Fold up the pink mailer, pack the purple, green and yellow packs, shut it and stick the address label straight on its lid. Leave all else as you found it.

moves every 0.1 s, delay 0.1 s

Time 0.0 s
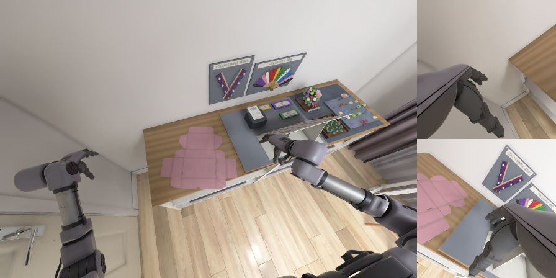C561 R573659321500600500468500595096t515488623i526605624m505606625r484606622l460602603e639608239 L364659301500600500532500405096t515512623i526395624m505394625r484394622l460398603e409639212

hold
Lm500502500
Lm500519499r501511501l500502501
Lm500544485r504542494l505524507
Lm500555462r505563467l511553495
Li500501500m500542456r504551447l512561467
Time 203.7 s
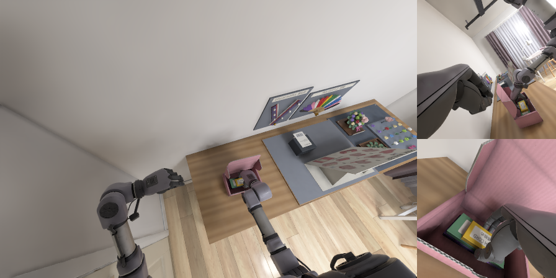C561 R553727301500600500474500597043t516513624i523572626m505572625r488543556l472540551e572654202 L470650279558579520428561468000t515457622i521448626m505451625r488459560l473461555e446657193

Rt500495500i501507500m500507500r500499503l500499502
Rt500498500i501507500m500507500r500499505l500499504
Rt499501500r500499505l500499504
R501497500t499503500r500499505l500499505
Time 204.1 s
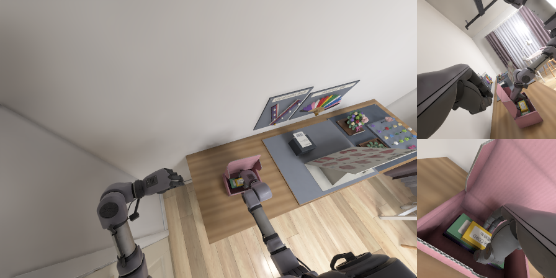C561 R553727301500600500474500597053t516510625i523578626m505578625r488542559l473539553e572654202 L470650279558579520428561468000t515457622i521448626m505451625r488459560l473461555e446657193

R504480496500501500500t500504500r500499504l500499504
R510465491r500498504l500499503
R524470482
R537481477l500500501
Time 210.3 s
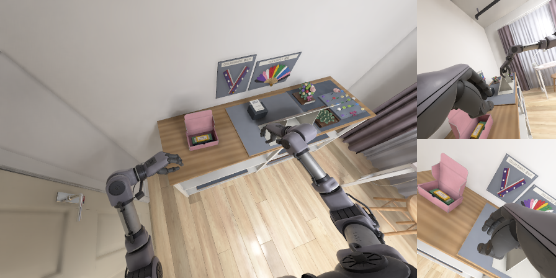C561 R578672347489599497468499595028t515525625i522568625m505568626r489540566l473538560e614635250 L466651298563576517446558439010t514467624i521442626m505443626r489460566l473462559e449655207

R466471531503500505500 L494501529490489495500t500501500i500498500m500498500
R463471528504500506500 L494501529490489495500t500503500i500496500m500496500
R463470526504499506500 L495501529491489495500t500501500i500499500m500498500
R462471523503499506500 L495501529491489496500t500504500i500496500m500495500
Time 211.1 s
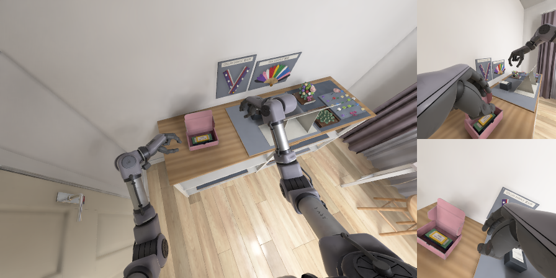C561 R544645372471595505467485593028t515525625i522568625m505568626r489540566l473538560e579638275 L461652325569570517481541411024t515473625i522434626m505434626r489460566l473462560e452649225

R460470521503499505500 L495501528491489495500t500499500i500500499m500501500
R460470520503499506500 L495501528490489495500t500503500i500497500m500497500
R461471520503499506500 L495501528490490496500t501500500i500500499m500499500
R460470521503499506500 L495501528491489496500t500504500i500496500m500496500
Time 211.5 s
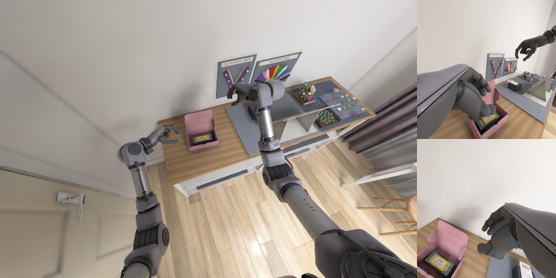C561 R526632381463592508467478592028t515525625i522568625m505568626r489540566l473538560e562632285 L459652338572567517497528404028t515475625i522431625m505432626r489460566l473462560e453644233

R459469521503499506500 L494501529491489496500t500501500i500499500m500500499
R461471521503499505500 L495501528491489496500t500504500i500496501m500497500
R460470521503499505500 L495500528490489496500t500501500i500499500m500499500
R461470521503499506500 L495501528490489495500t500504500i500497500m500496500
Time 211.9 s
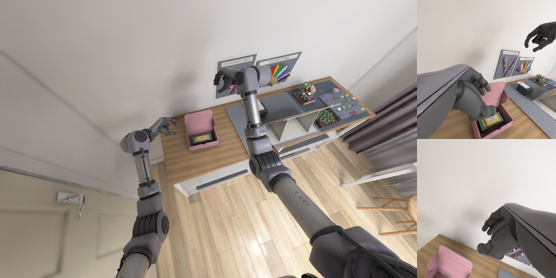C561 R510620389456589511467473590028t515525625i522568625m505568626r489540566l473538560e548621292 L457652349574565519512515402033t515477625i523429625m505430625r489460566l473462560e453637242

R464473519503499506500 L495501528491489495500t500500499i500500499m500499500
R477483511 L496501528491490496500t500503500i500497500m500497500
R492494504 L496500526491490496500t500506500i501494500m500494500
L497500516t500510500i501491500m500491500
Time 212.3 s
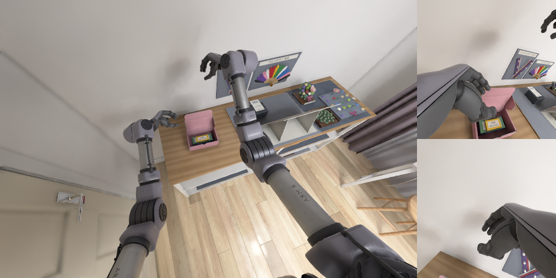C561 R493608398449585513468467588028t515525625i522568625m505568626r489540566l473538560e539608297 L454653363575562522530498405038t515480624i523427625m505426625r489460566l473462560e452628252

L499500505498497500500t500511500i501489500m500489500
Lt500512500i501489500m500489500
L500501500500500500500t500511500i501490500m500490500
L500500500t500507500
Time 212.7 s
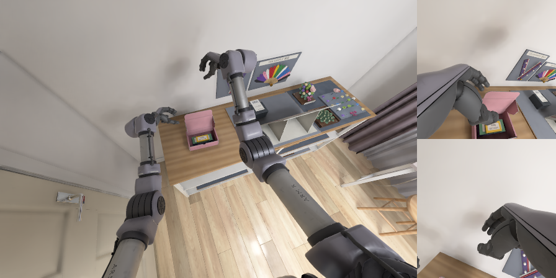C561 R493608398448585514468466589028t515525625i522568625m505568626r489540566l473538560e538608297 L454653367575562523535492407063t515492625i524414625m505414625r489460566l473462560e452624255

hold
hold
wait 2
L500500501
R499500500
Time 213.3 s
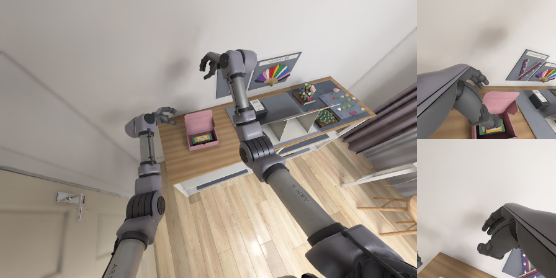C561 R493608398448585514468466589028t515525625i522568625m505568626r489540566l473538560e539608297 L454653367575561523535492407076t515499625i525408625m505408625r489460566l473462560e452624255

hold
hold
hold
R500501500 L500501500
R500504500e500505500 L500505500e500505500
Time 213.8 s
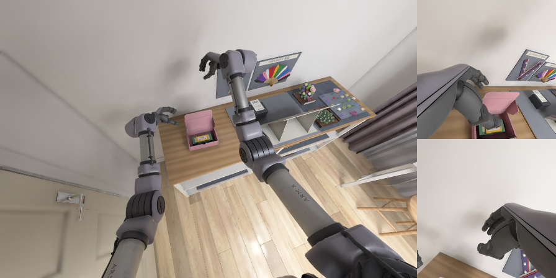C561 R493608398448585514468466589028t515525625i522568625m505568626r489540566l473538560e538608297 L454653367575561523535492407076t515499625i525408625m505408625r489460566l473462560e451623255

R500510500e500510500 L500510500e500510500
R500515500e500515500 L500515500e500515500
R500518500e500519500 L500518500e500519500
R500522500e501522500 L500522500e500522500
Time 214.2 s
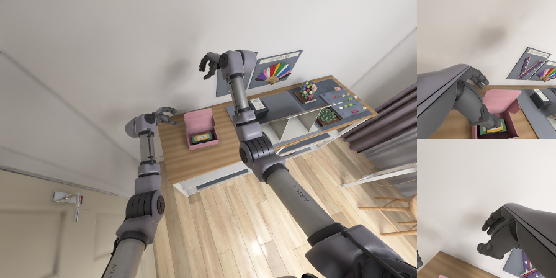C561 R493608398448585514468466589028t515525625i522568625m505568626r489540566l473538560e538607297 L454653367575561523535492407076t515499625i525408625m505408625r489460566l473462560e451622255

R500526500e501524499 L500526500e500522500
R500528500e501525499 L500527500e500522500
R500523500e501523499 L500523500e500521500
R500520500e501521500 L500521500e500521500
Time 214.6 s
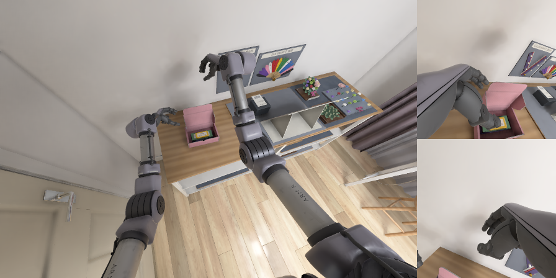C561 R493610398448585513468466589028t515525625i522568625m505568626r489540566l473538560e538608297 L454654367576561523535492407076t515499625i525408625m505408625r489460566l473462560e451622255

R500520500e501521500 L500521500e500521500
R500521500e501521500 L500521500e500521500
R500521500e501521500 L500521500e500521500
R500521500e500521500 L500521500e500521500
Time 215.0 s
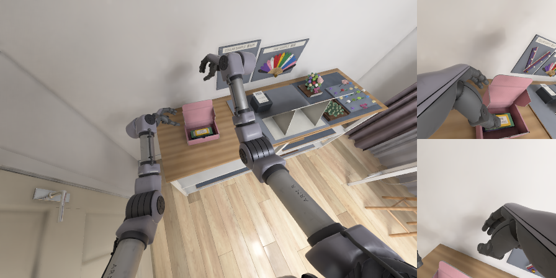C561 R493610398448585514468466589028t515525625i522568625m505568626r489540566l473538560e539609297 L454654367576561523535492407076t515499625i525408625m505408625r489460566l473462560e451623255

R500519500e500520500 L500519500e500520500
R500520500e500521500 L500520500e500521500
R500521500e500521500 L500521500e500521500
R500522500e501522500 L500522500e500522500
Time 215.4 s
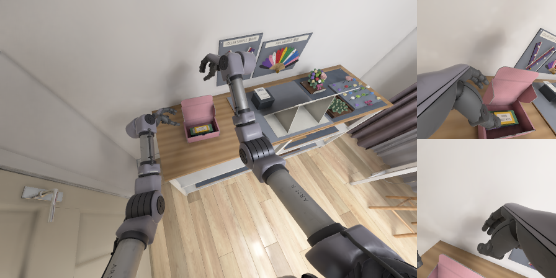C561 R493609398448585514468466589028t515525625i522568625m505568626r489540566l473538560e539608297 L454654367575561523535492407076t515499625i525408625m505408625r489460566l473462560e451622255

R500521500e500522500 L500521500e500522500
R500520500e500521500 L500520500e500522500
R500521500e500521500 L500521500e500521500
R500521500e500521500 L500521500e500521500
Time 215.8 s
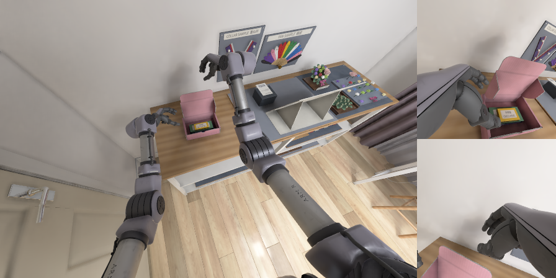C561 R493609398448585514468466589028t515525625i522568625m505568626r489540566l473538560e539609297 L454654367575561523535492407076t515499625i525408625m505408625r489460566l473462560e451623255

R500521500e500521500 L500521500e500521500
R500520500e500521500 L500521500e500521500
R500522500e500522500 L500522500e500522500
R500520500e500521500 L500520500e500522500
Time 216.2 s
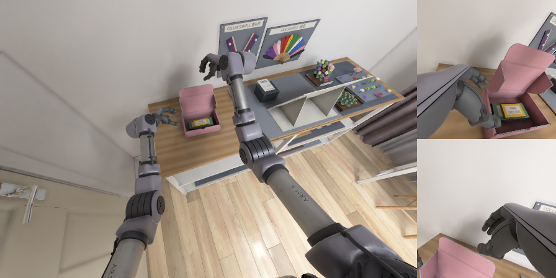C561 R493609398448585514468466589028t515525625i522568625m505568626r489540566l473538560e539608297 L454654367575561523535492407076t515499625i525408625m505408625r489460566l473462560e451622255

R500516500e500519501 L500516500e501522500
R500510500e500513501 L500510500e501516500
R500506500 L500505500e500508500
hold
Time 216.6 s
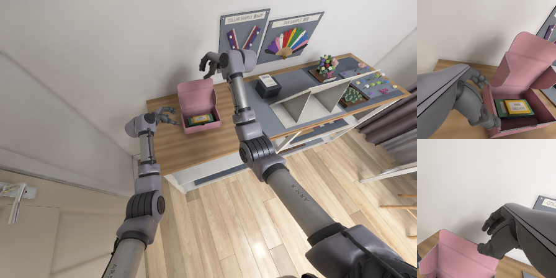C561 R493607398448585514468466589028t515525625i522568625m505568626r489540566l473538560e538608297 L454652367575561523535492407076t515499625i525408625m505408625r489460566l473462560e451623255

hold
hold
hold
R500511500502500501500t500502500m500499500 L504508504
R500520500503499501500t501507499i500498500m500497499r500500499l500500499 L509515507
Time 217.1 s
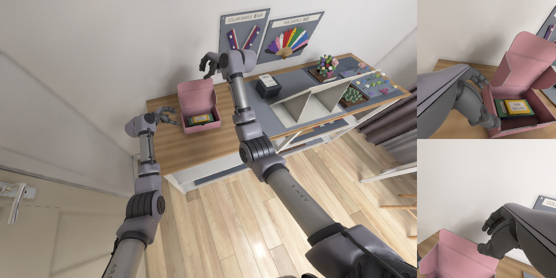C561 R493608398448585514468466589028t515525625i522568625m505568626r489540566l473538560e538608297 L454652367575561523535492407076t515499625i525408625m505408625r489460566l473462560e451623255

R500522499503499501500t500502500i500499500m500498500r500500501l500500499 L512518508
R500517499503500501500t500504500i500496500m500496500r500500501l500499500 L511517508
R500514499503500501500t500503500i500495500m500496500r500500501l500500501 L506515506
R500512499503500501500t500503500m500496500 L502513502
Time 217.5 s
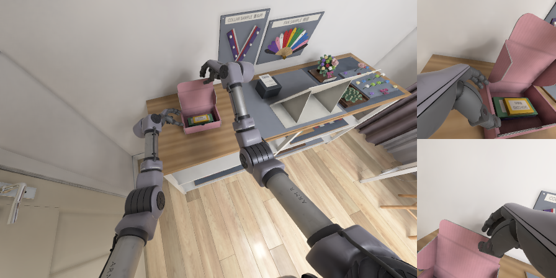C561 R493616398447583517468461586020t515530624i522566625m505565625r489540567l473537559e540614294 L458660371576561523535492407076t515499625i525408625m505408625r489460566l473462560e452619258

R500508500t500504499m500498499r500500499l500501500 L499513500
Rt501512497i500495499m500494498r500500497l500500498 L500517498
Rt500502500i500499500m500499500r500500499l500500499 L500518496t498496500i500496500
Rt500505498i500496499m500497499r500500498l500500498 Lt497494500i501493500
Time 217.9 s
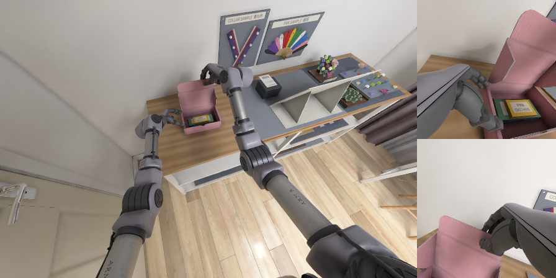C561 R493619398446582519468459586007t516538623i522560625m505560624r489540565l473538559e540617293 L458661373576560525535495406078t518504624i524414625m505408625r489460566l473462560e451617260

Rt499496502i500499501m500500502r500500501l500500501 Lt496492500i501491500
Rt500500501i500497500m500497501 Lt495491501i501490500
Ri500497501m500497501 Lt494492501i501489500
Rt500504501i500495500m500495500r500500501 Lt493492500i501488499
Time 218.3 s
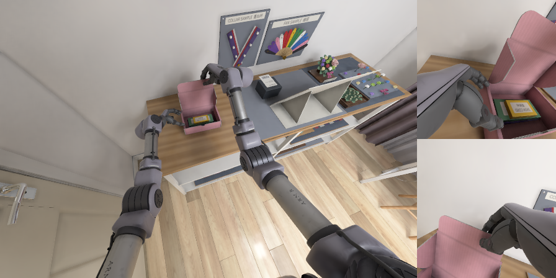C561 R493619398446582519468459586007t515536624i521559625m505559625r489540565l473538559e540617293 L458661372576560525535496406076t519502624i524414626m505408625r489460566l473462560e451617260

Rt500504500i500495500m500495500 Lt493491500i501486498
Rt500503500i500498500m500495500 Lt492490500i501485498
Rt501507497i500495498m500497498 Lt491490500i502484498
Rt502516493i499490496m500494496r500500497l500500498 L501517494t491490500i502484498
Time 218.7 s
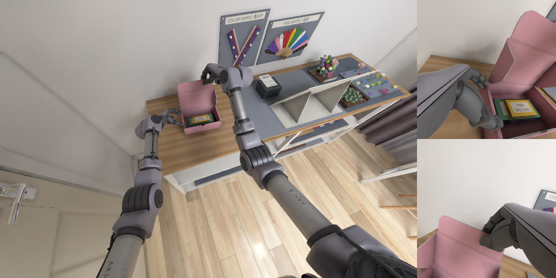C561 R493619398446582519468459586001t515538625i521556626m505553626r489540566l473538559e540617293 L458661372576560525535495406076t518501624i524413626m505408625r489460566l473462560e451617260

Rt503525489i499485494m500491494 Lt490489501i502483498
R500500498501500501500r500500497l500500497 Li502482497
R502501494507500503500i499485494m500491495r500500497 Lt489489500i502482497
R503503489513500505500r500500497l500500498 Lt488488500
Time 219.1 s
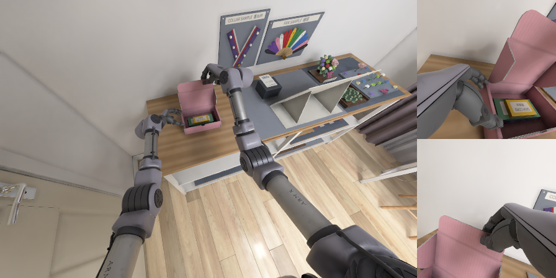C561 R493619398446582520469459585000t515541624i521555626m505552624r489540563l473538557e540617292 L458661372576560525535494406079t518501624i525406625m505408625r489460566l473462560e451617260

R504504486516500506500r500500497l500500498 Lt492491501i499506502m500502500
R504505487517500506500r500500497l500500498 Lt494486501i499516503m500506500r500500498l500500498
R503506488517500506500 Lt495479500i498520503m500509499r500500497
R503508488517499506500i499484493r500501497l500501498 Lt495473499i498522502m500510499l500500497
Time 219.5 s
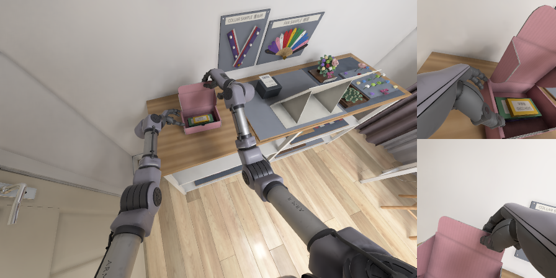C561 R494619394440571536473439574000t515541624i521556626m505552624r489540560l473538555e544629284 L457662372576560523535491407083t522501625i526396624m505410625r489460566l473462559e450615260

R503511489517499506500 Lt493474499m500506499r500500497
R502513490517500506500 Lt492484499i499515501m500500501r500500497l500500498
R502516490516500506500t502521490r500501499l500501498 Lt491494500i499510501m500495501l500500498
R502520491516499506500 Lt491498500i499507501m500494501r500500497l500500498
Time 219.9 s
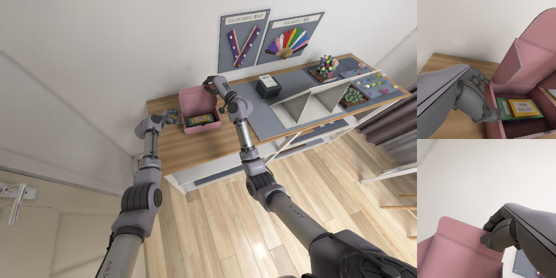C561 R495621390434551555480418553000t516543623i521558626m505553625r488541557l473539553e549638276 L457663372576560525536492407063t525490625i525406625m505418625r489460561l473462556e451616260

R501521494514499505500t501519492i498480492r500502499 Lt491501500i500506501m500494500l500500498
R500521496511499504500t500516493i498479491m500488493l500501499 Lt490502500i500504501r500499498l500499498
R499523497510499504500 Lt490504500m500497500r500498500
R499523498510499504500 Li500502500m500497500r500499501l500499501
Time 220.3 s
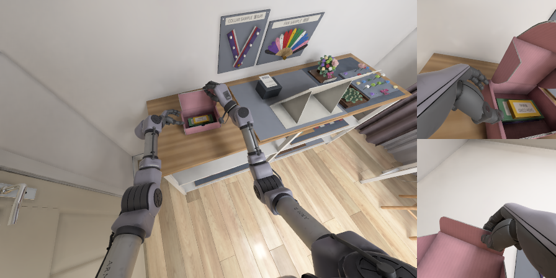C561 R495626389430533563487407534000t515545622i521557626m505555625r488543556l472540551e556641273 L457663372576561525537493407067t525492625i525407625m505411625r488459558l473462553e451617260

R499521499510499503500i499482493m500486493 Lt490504500r500500503l500500502
R500521500511500504500t503519492i499485494 L507512493t490505500r500501503l500501503
R500524502511500504500 Lr500501503
R501521502508500503500t505522490i499488494 Ll500501502
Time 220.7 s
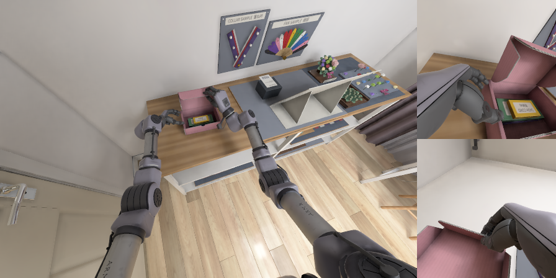C561 R495632389428517568493402518000t513541624i521553625m505556625r488543555l472540551e561637278 L457662372576561525536492407069t525492625i525407625m505409625r489459561l473462556e450616260

R501515500i499488495m500486494 Lr500500502l500500502
R502508497497499499500t503511496i500494498m500493497 Lt490506499i500501501
R502501494491499497500t500499500i500500501m500499500
R502495493488499496500i500501500m500500499 Lr500500501
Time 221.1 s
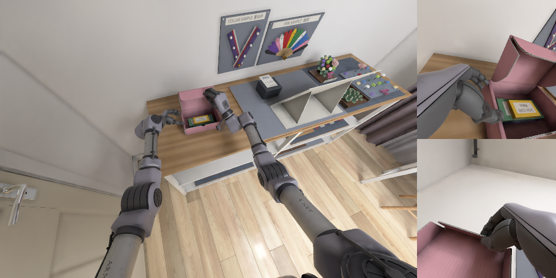C561 R495633390428513568495401514000t513541624i521554625m505558626r488543555l472540551e559633283 L457663372576561525537493407069t525492625i525407625m505409625r489459564l473462558e451616260

R502491493489500496500t500499500m500501500 Lm500499500
R501490496489500496500t500501500i500499499m500499500
R501492498490500496500t501500500i500499499m500499500 Ll500500501
R501493500491501496500t500497500i500502499m500503500
